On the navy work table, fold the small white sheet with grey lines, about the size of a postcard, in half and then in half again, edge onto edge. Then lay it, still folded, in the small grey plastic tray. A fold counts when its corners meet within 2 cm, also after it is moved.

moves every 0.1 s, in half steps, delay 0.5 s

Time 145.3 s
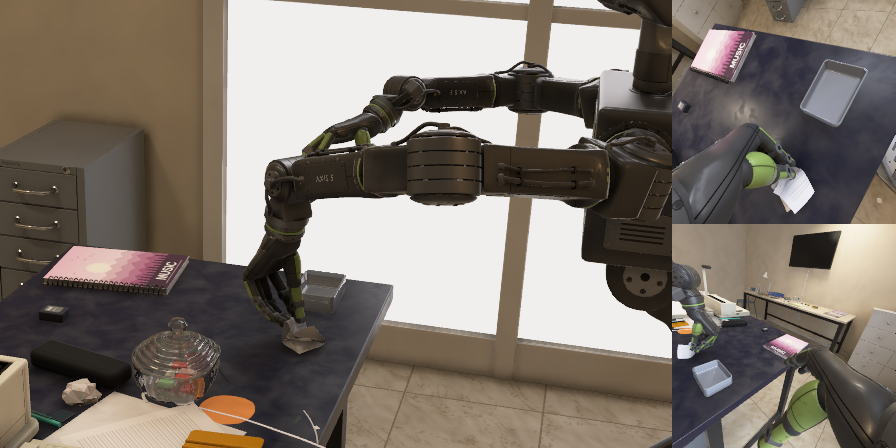C520 R511658728488584447406474480096t515488623i521606624m504606625r487607622l472604602e605630798 L494682640541586470566450444000t516460626i523448626m504449626r487453621l472451609e538605589

L498508502521502521500
L498504500526502526500
L500504500528502527500
L502504498530502527500
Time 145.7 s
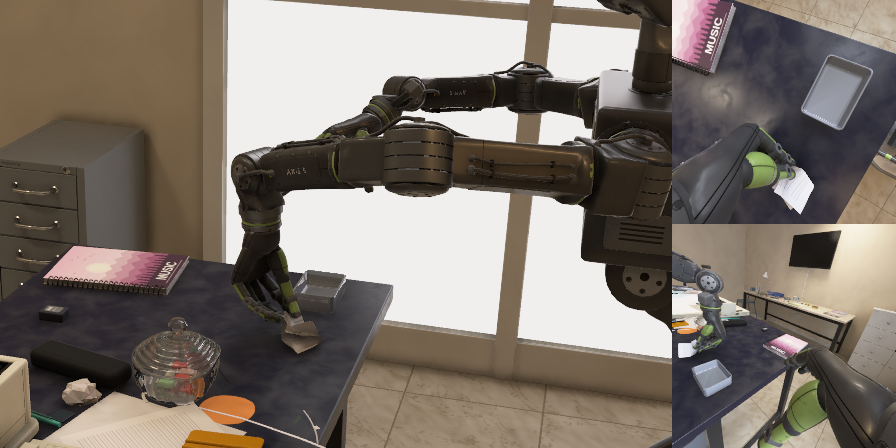C520 R510658729488584446406474480096t515488623i521606624m504606625r487607622l472604602e605630798 L492683642554574460556433451000t516460626i523448626m504449626r487453621l472451609e534609601

L502504498530502527500e530504436
L505504497530504527500
L507504497530504527500
L507504493530502527500
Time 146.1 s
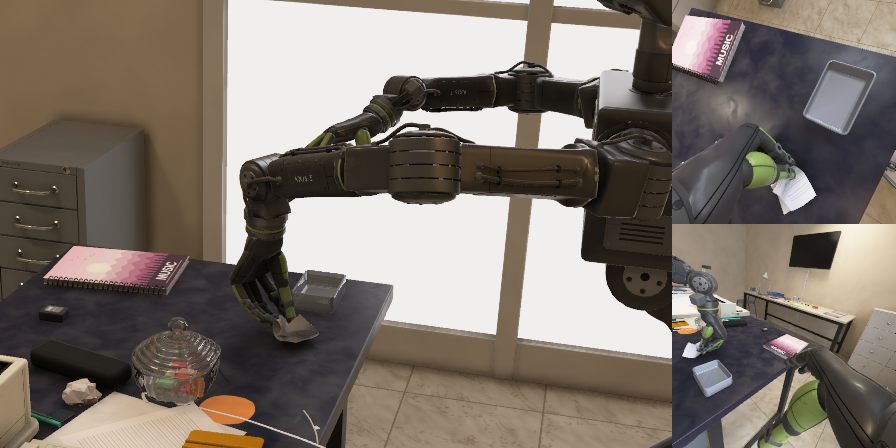C520 R511658729488584447406474480096t515488623i521606624m504606625r487607622l472604602e605630798 L491685643541587471564450441000t516460626i523448626m504449626r487453621l472451609e537609589

L507504493530502527500
L509506493530502527500
L509504493530502527500
L509504493530502527500
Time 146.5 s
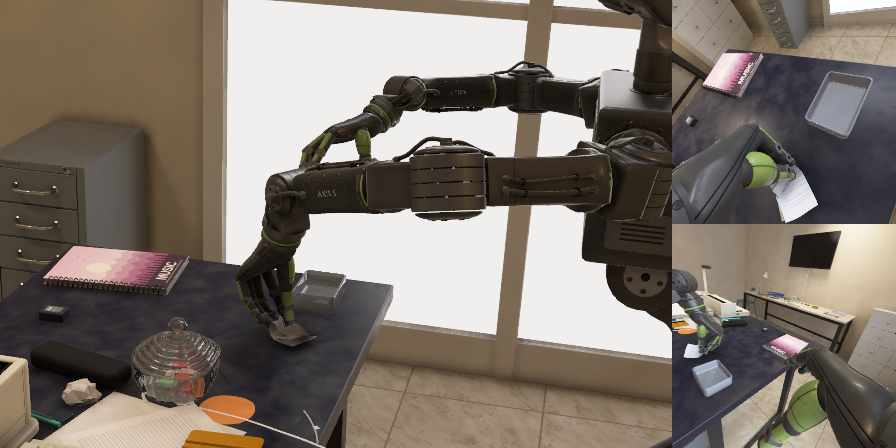C520 R511658729488584447406474480096t515488623i521606624m504606625r487607622l472604602e605630798 L491685643522597490570477432000t516461626i523448626m504450625r487452622l472451609e544610575

L509504493530502529500
L509506493530500527500
L509508493527500524500r500501500
L509508495519500519500
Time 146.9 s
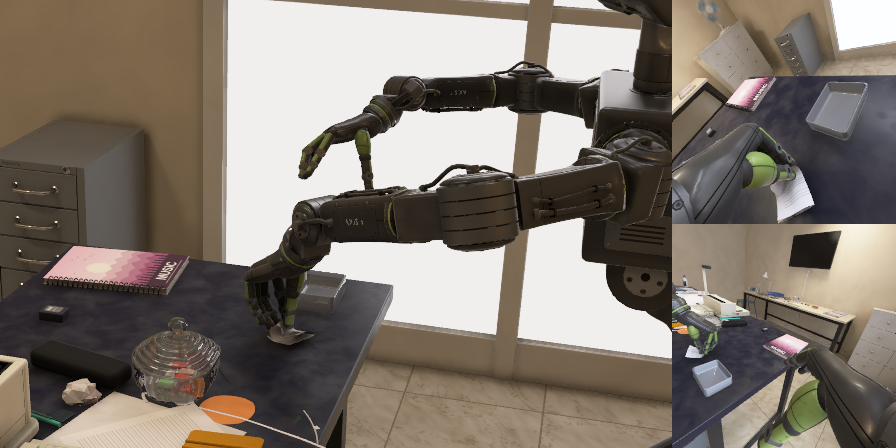C520 R511658729488584447406474480096t515488623i521606624m504606625r487607622l472604602e605630798 L491686643502599512570507429000t516461626i523448626m504449626r487452622l472451609e553615564

L507506497512500512500
L505506497
hold
L502506498500500500500
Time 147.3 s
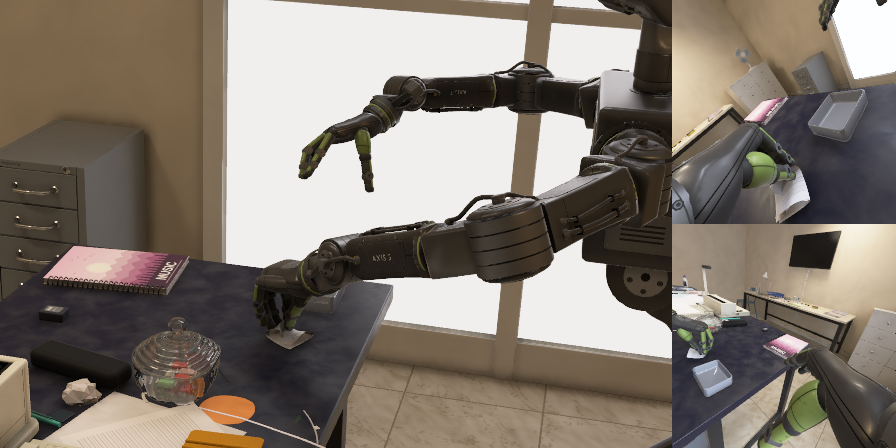C520 R511658728488584447406474480096t515488623i521606624m504606625r487607622l472604602e605630798 L491686642483593533566536434000t516461626i523448626m504449626r487452622l472451609e561621557

hold
hold
L502504502487498492500
L499500506476496484500
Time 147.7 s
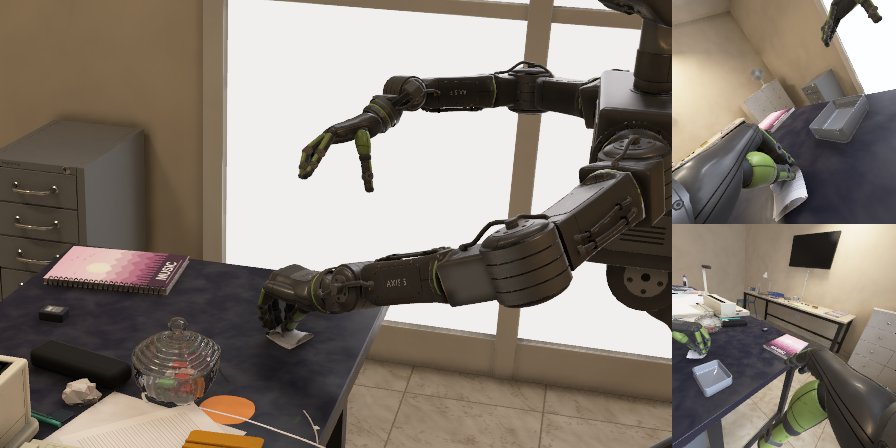C520 R511658728488584447406474480096t515488623i521606624m504606625r487607622l472604602e605630798 L492686642475589539563546437000t516461626i523448626m504449626r487452622l472451609e563625555

L497496506471496477500
L495490503472498473500
L495484503472500473500
L497478506472500473500
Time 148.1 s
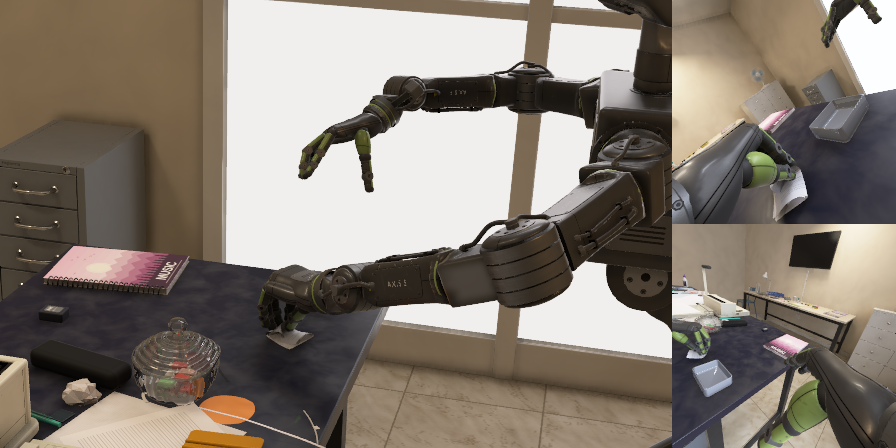C520 R511658728488584447406474480096t515488623i521606624m504606625r487607622l472604602e605630798 L492686642476589539563545436000t516461626i523448626m504449626r487452622l472451609e563625555

L497478506474500474500
L495478505473500476500
L495480505475500478500
L497482504479500481500
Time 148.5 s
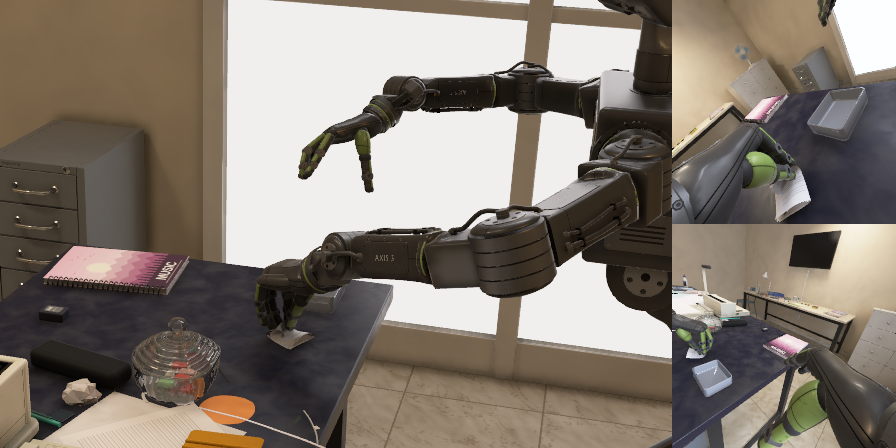C520 R510658729488584447406474480096t515488623i521606624m504606625r487607622l472604602e605630798 L491685642491598520569520431000t516461626i523448626m504448626r487453622l472451609e557621560

L500488502488500488500
L502494500
hold
hold
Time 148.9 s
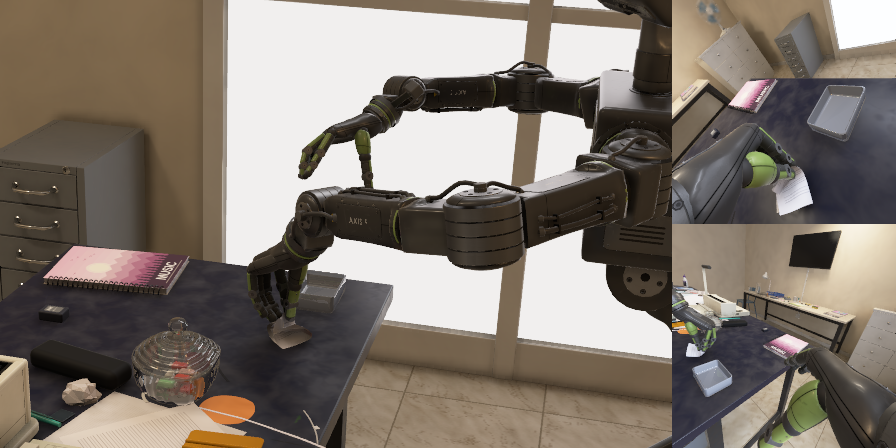C520 R511658728488584447406474480096t515488623i521606624m504606625r487607622l472604602e605630798 L491681643510599500570493429000t516460626i523448626m504448626r487453622l472451609e549616569

L505484509500516500500
L509470518500532498500
L515464533502538498500
L522466544502538498500
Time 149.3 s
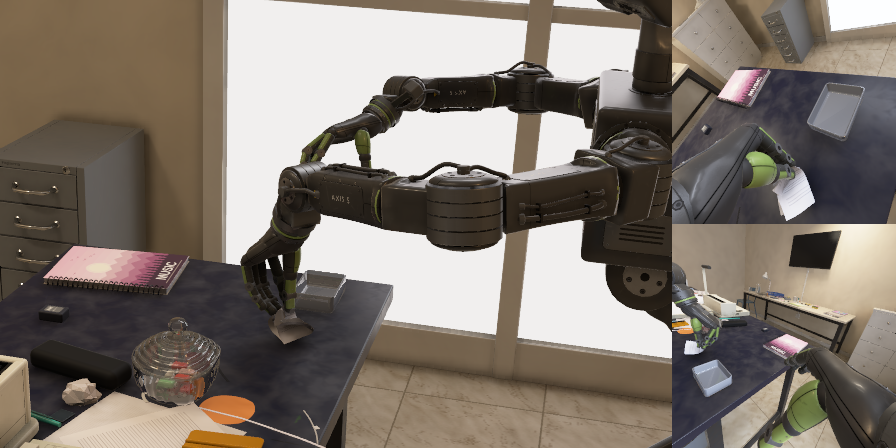C520 R511658729488584447406474480096t515488623i521606624m504606625r487607622l472604602e605630798 L491679643518598492569482430000t515460626i523448626m504448626r487453622l472451609e546615572

L528474553500538498500
L531482559500538498500
L532488566500538498500e475494547
L534490568500538498500
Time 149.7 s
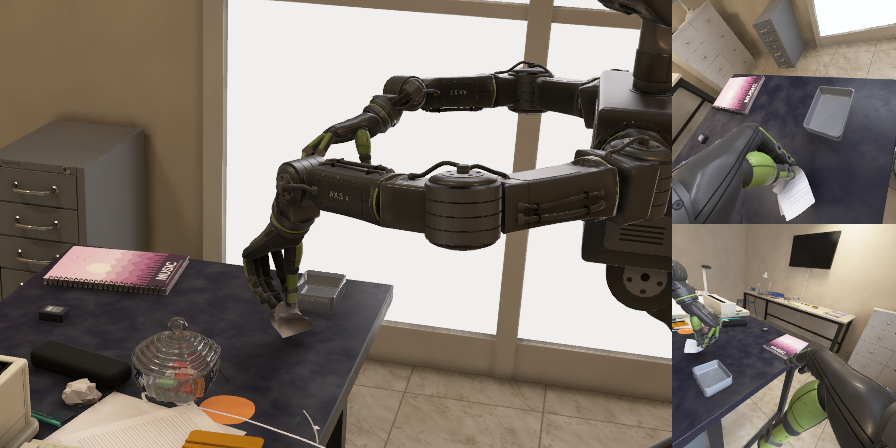C520 R511658729488584447406474480096t515488623i521606624m504606625r487607622l472604602e605630798 L492676645517598490558482421000t515460626i523448626m504448626r487453622l472451609e545614574

L534494566500538498500
L533498562502538498500
L528502555502538498500
L523504546500538498500
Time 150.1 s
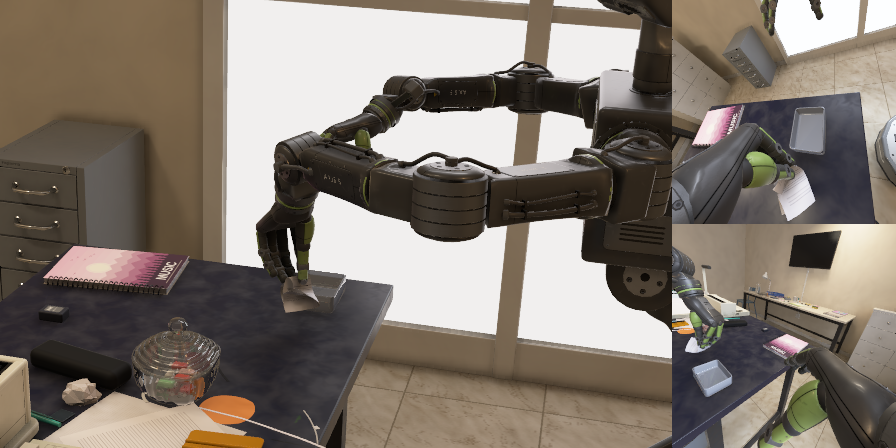C520 R511658729488584447406474480096t515488623i521606624m504606625r487607622l472604602e605630798 L498671657515598486533482407000t515460626i523448626m504448626r487453622l472451609e540614582

L519508533500538498500
L515514521500536498500e490512537
L509510509500522498500e494504523
hold
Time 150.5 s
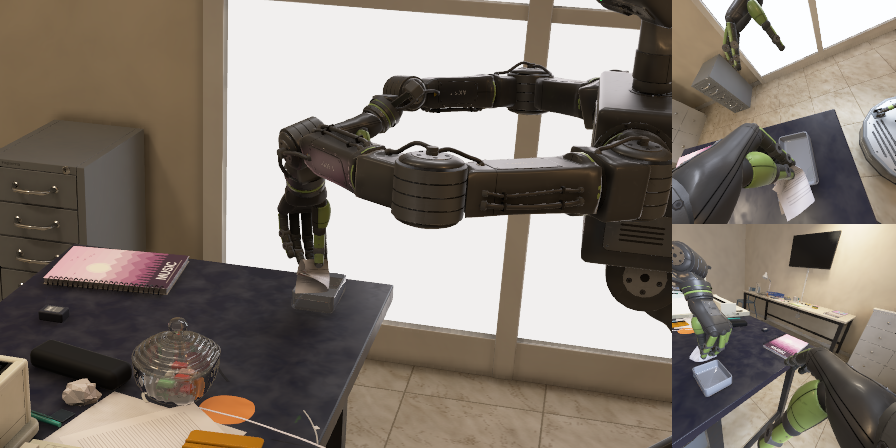C520 R511658729488584447406474480096t515488623i521606624m504606625r487607622l472604602e605630798 L505670671512598483505482402000t514459626i523448626m504448626r487453622l472451609e536615593

hold
hold
hold
hold
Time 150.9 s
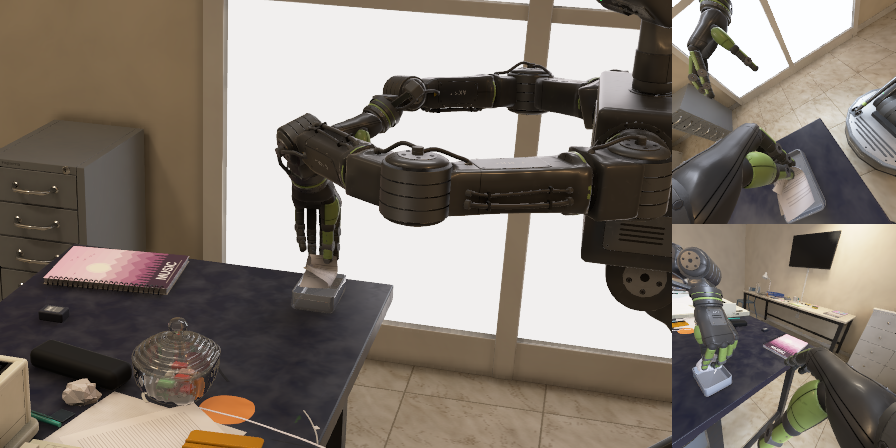C520 R511658729488584446406474480096t515488623i521606624m504606625r487607622l472604602e605630798 L508673677508598480478483404000t514459626i523449626m504448626r487453622l472451609e533617600

L502512500
L502524502
L504530503
L502524500
L502520498500502502500
